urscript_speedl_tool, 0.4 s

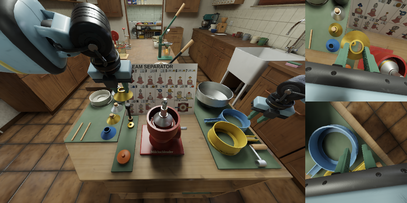R 502 397 315, 10 98 15, 86 -1 -50, 28. L -120 224 319, -1 92 39, 100 0 2, 32. Base. Head 0 42. Camera 1287, 0 67 74, 100 0 0

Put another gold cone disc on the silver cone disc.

speedl(in_tool([0.000, 0.000, 0.000, 0.00, 0.00, 0.00]), a=5) # right
rq_move(189) # right
speedl(in_tool([-0.016, 0.171, -0.167, 0.00, 0.00, 0.00]), a=5) # left
rq_move(194) # left
set_base([0.000, 0.000, 0.000])
set_head([0.00, 0.00])
